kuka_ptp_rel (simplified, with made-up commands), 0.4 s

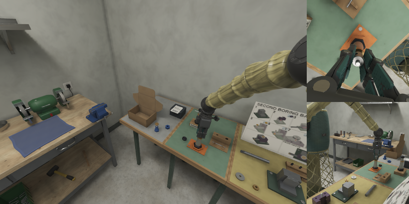R joints 128 -15 25 85 -15 -44 106, 770 140 131, 0 0 -100, -93 -38 0, 21. Torso joints 732. Camera 123 52 724, 69 51 -52, 59 -81 0

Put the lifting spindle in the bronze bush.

PTP_REL {A1 -0.02, A2 0.05, A3 -0.05, A4 0.00, A5 0.05, A6 0.02, A7 0.08}
GRIP(34.8)
